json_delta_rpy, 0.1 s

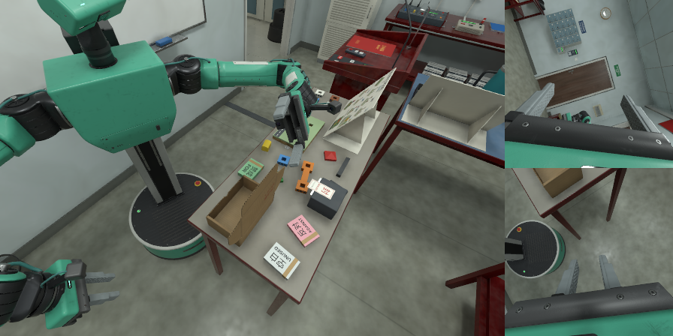R 619 -199 237, -1 45 -89, 100 0 -1, 34. L 640 258 496, 64 -76 15, -41 -17 89, 110. Base. Camera 880 3 826, -51 36 -78, 54 84 3

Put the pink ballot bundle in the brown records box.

{"left": {"position": {"x": 4.0, "y": 1.4, "z": -10.6}, "rotation": {"roll": 1.7, "pitch": 1.1, "yaw": -0.5}, "grip": 0.97}}
